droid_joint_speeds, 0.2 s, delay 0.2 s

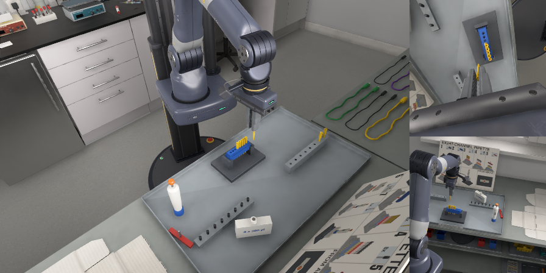R joints -4 27 85 0 68 -101, 495 32 166, 0 1 -100, -97 -26 0, 7. Torso joints 429. Base. Camera 990 -292 669, -69 25 -68, 41 91 -8

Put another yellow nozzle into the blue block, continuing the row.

[0.22, -0.03, 0.10, 0.00, -0.07, -0.22, 0.94, 0.000, 0.000, 0.000, 0.00]
